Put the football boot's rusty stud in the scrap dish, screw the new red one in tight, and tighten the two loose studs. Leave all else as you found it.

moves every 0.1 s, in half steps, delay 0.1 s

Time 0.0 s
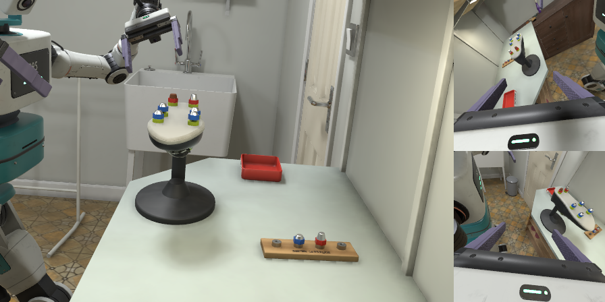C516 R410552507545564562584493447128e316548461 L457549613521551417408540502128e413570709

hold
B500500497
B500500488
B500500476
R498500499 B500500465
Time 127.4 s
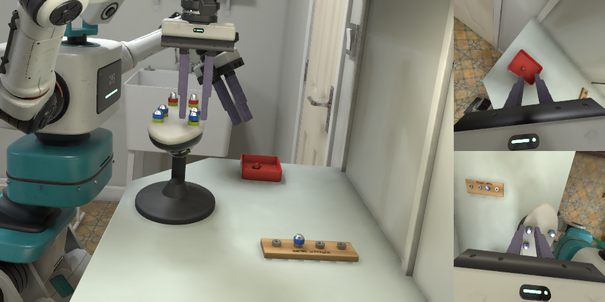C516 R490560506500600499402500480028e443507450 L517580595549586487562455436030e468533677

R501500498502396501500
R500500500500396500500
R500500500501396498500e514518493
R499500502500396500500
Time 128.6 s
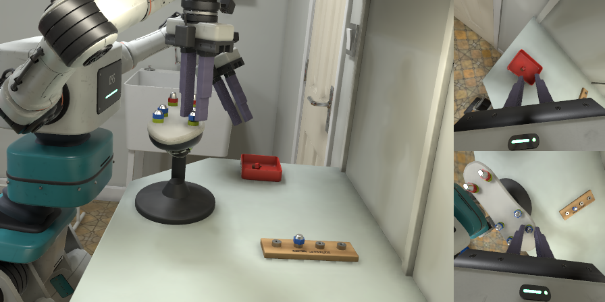C516 R490560506500600500581500441028e452518446 L517580595549586487562455436030e468533677

R500500500500394500500e500498500
R500500500500396500500e503502500
R500500500500396500500e499498502
R500500500500396500500e502502501
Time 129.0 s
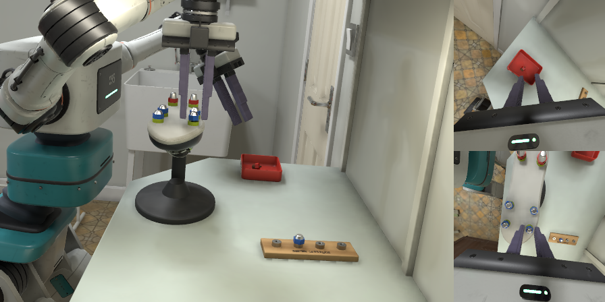C516 R490560506500600500596500528028e451518446 L517580595549586487562455436030e468533676

R500500500500396500500e500498500
R500500500500396500500e503502500
R500500500500396500500e499498502
R500500500500396500500e502500501
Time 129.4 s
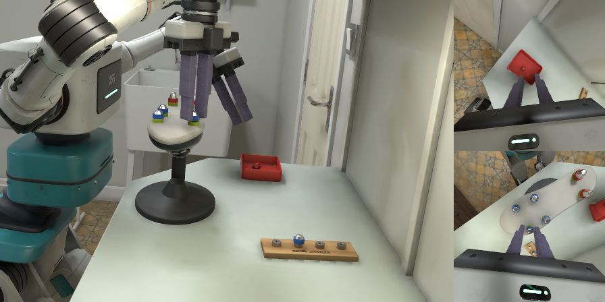C516 R490560506500600500547500588028e451518446 L517580595549586487562455436030e468533677

R500500500500396500500e499498502
R500500500498394499500
R500500500498402499500e510510501
R500500500500440500500
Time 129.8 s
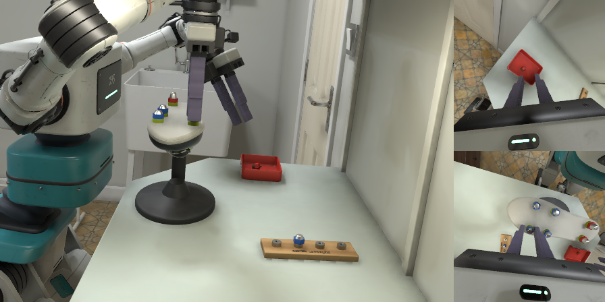C516 R490560506500600500469500595028e453520446 L517580595549586487562455436030e468533677

hold
hold
R500500500499500502483
hold
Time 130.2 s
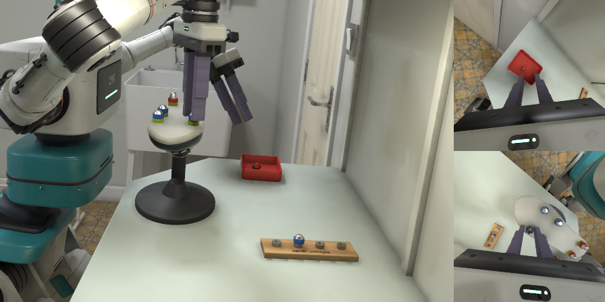C516 R490559506500600500453500588028e453520446 L517580595549586487562455436030e468533676

hold
hold
hold
hold
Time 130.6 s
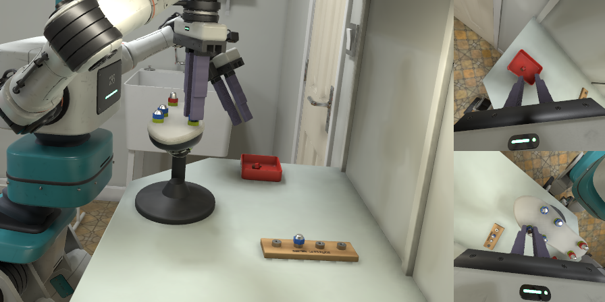C516 R490559506500600500453500588017e453520447 L517580595549586487562455436030e468533676

R501500498501508498493
R501500498500546500504
R501500498500584500500e486482501
R501502498498602499500
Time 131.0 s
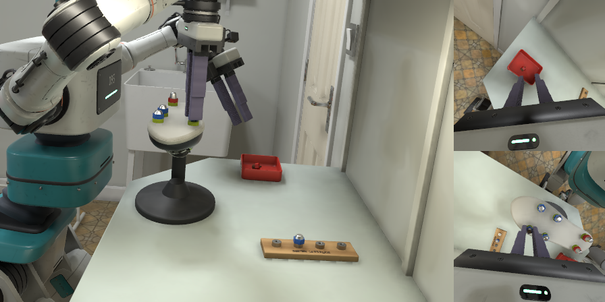C516 R490559506499600500475500597017e453519447 L517580595549586487562455436030e468533676

R501502498498606499500e480480501
R501500498500606500500
R500500497500606500500e480480504
R500500497500606500500
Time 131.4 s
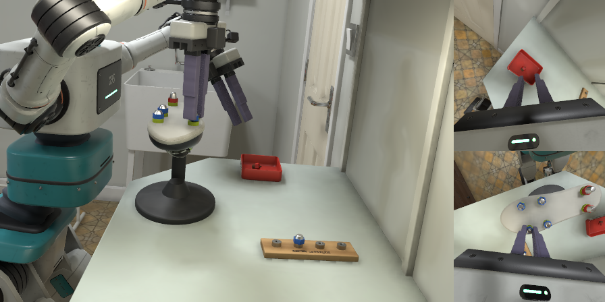C516 R490560506500600500561500579017e448514447 L517580595549586487562455436030e468533677

R500500497498606499500e479476506
R500500497498606499500
R500500497500606500500e479476509
R500500497499604502500
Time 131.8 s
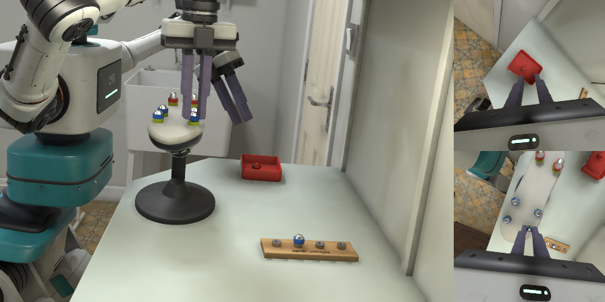C516 R490560506500600501599500511017e444509449 L518580595549586487562455436030e468533677

R500502497499604502500e478476513
R500500497498606499500
R498500496498606499500e490490505
R498500496499606502500e500500500
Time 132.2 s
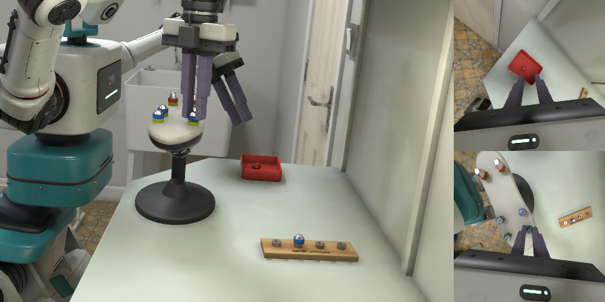C516 R490560506501600500583500444017e440505451 L517580595549586487562455436030e468533677

R498500496499606502500
R497500497499606502500e500498500
R497500497500606500500e507506495
R497500497500606500500e501502498
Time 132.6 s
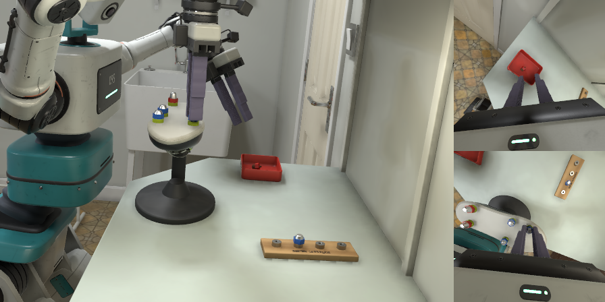C516 R490560506500600501507501400017e440505450 L518580595549586487562455436030e468533677

R498500499499606502500e502502501
R498500499499606502500
R498500499500604500500e499498502
R498500499500604500500e504504495
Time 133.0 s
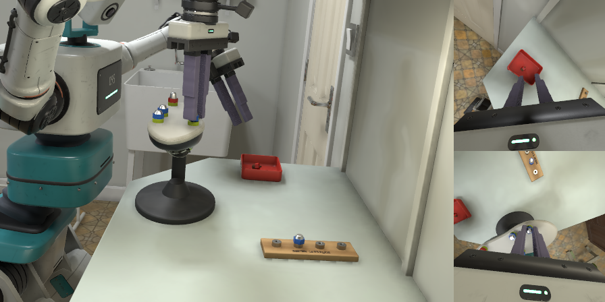C516 R490560506501600500433500426017e440505451 L517580595549586487562455436030e468533676

R498500499502604501500
R498500499500604500500e500500500
R498500499499598502500
R498500499500560503500
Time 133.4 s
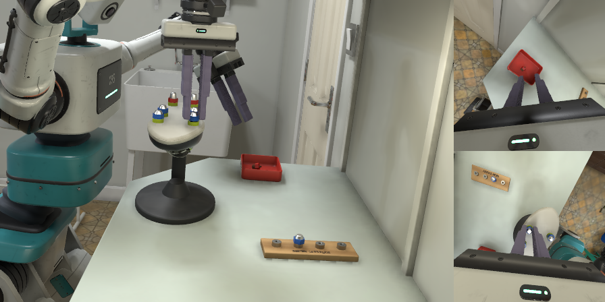C516 R490560506500600500400500495017e440504451 L518580595549586487562455436030e468533677

R498500499500520500500
hold
hold
R500500500500500500511
hold
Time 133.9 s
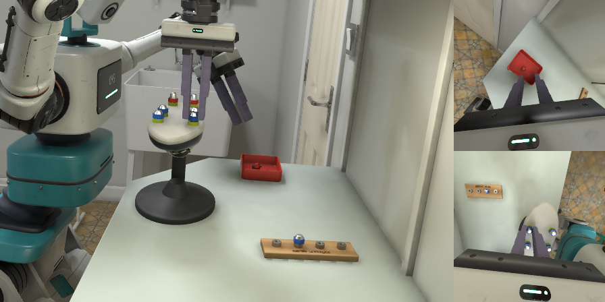C516 R490560506500600500400500504017e439504451 L518580595549586487562455436030e468533677

hold
hold
hold
hold
R500500500500492500500
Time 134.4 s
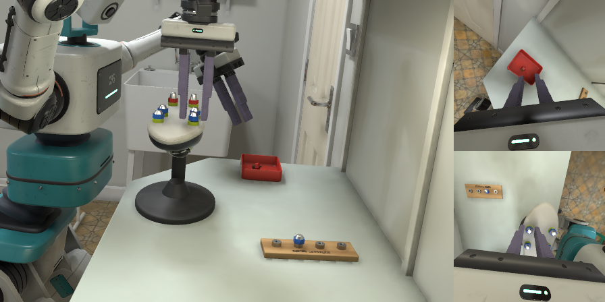C516 R490560506500600500400500504028e439504451 L517580595549586487562455436030e468533677

R500500500500456500500
R500500500500416500500
R500502500499398502500
R500502500500396500500
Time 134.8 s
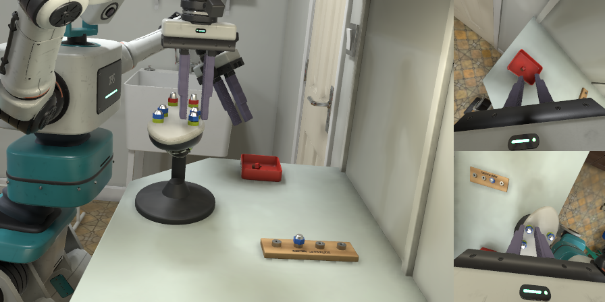C516 R490560506500600500404500471028e441506450 L517580595549586487562455436030e468533677

R500500500500396500500e516520490
R498500499500396500500
R500500500500396500500
R500500500500396500500
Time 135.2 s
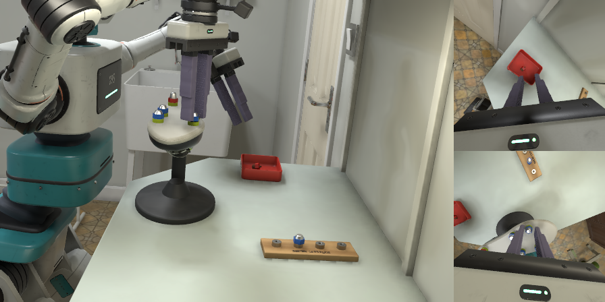C516 R490560506500600500455500411028e446512448 L517580595549586487562455436030e468533677

R500500500500396500500e515518497
R500500500500396500500
R500500500500396500500
R501500498500396500500e515516497
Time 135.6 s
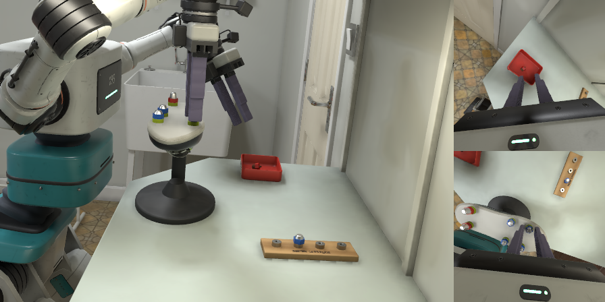C516 R490560506500600500542500409028e451518446 L517580595549586487562455436030e468533677

R500500500500396500500e503502500
R499500502500396500500e502500501
R500500500500394500500e499498502
R501500498500394500500
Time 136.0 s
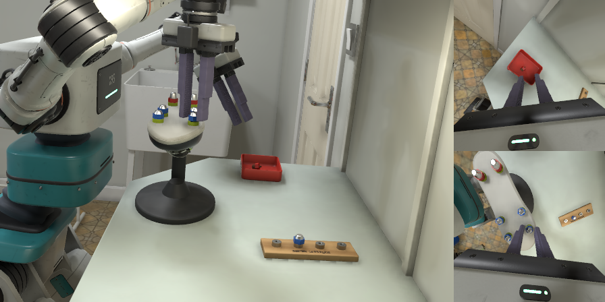C516 R490560506500600500591500458028e452518446 L517580595549586487562455436030e468533677

R500500500500396500500e500498500
R500502500500396500500e499496502
R499500502500396500500e499496502
R500500500500396500500e502502501
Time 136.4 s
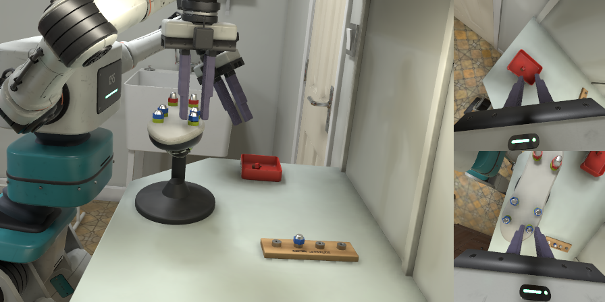C516 R490560506500600500589500546028e452518446 L517580595549586487562455436030e468533677

R500500500500396500500e499498502
R500500500500396500500e502502501
R500500500498396499500e502498501
R500500500498396499500e503500500
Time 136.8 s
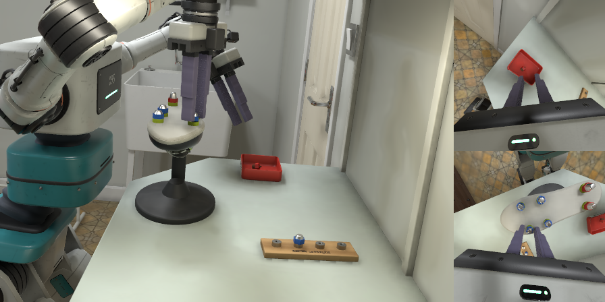C516 R490560506500600500528500596028e452518446 L517580595549586487562455436030e468533677

R500500500500394500500e499498502
R500500500500402500500
R500500500500440500500e504502501
hold
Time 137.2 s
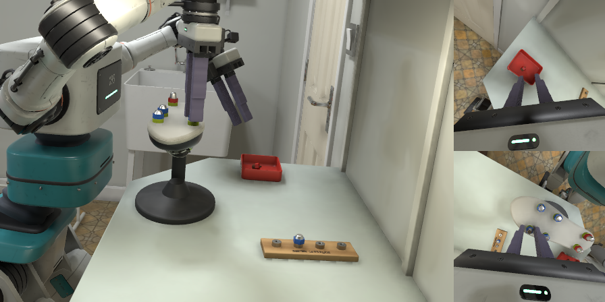C516 R490560506500600500461500592028e452519446 L517580595549586487562455436030e468533677

hold
R500500500500500500483
hold
hold
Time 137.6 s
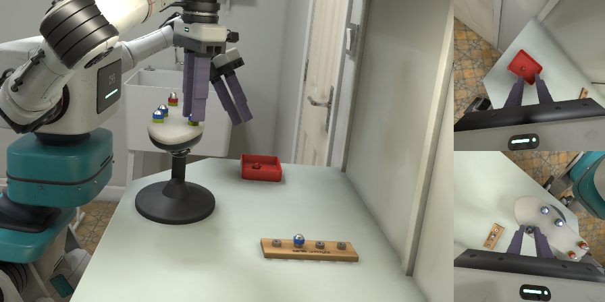C516 R490560506500600500453500588028e452519446 L517580595549586487562455436030e468533677

hold
hold
hold
R501500498500508500493
R501500498500546500504
